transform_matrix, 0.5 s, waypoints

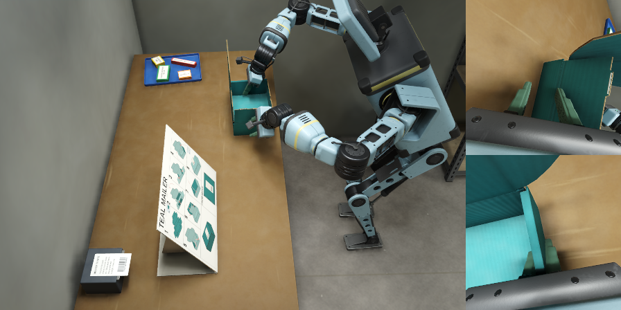R 614 -148 20, 40 1 -92, 4 -100 1, 9. L 598 155 84, 44 -49 -76, 6 -82 56, 43. Base. Camera 658 1433 1323, 1 -68 -74, -100 2 -4
right matrix: 0.916 0.043 0.400 0.614 0.042 -0.999 0.011 -0.148 0.400 0.007 -0.917 0.020; gripper: 0.009
left matrix: 0.898 0.055 0.437 0.598 0.288 -0.824 -0.488 0.155 0.333 0.564 -0.755 0.084; gripper: 0.043
base: 0.000 0.000 0.000

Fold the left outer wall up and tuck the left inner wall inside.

right matrix: 0.905 0.048 0.423 0.614 0.044 -0.999 0.018 -0.146 0.424 0.002 -0.906 0.013; gripper: 0.000
left matrix: 0.898 0.056 0.437 0.602 0.227 -0.910 -0.348 0.100 0.378 0.412 -0.829 0.078; gripper: 0.046
base: 0.000 0.000 0.001
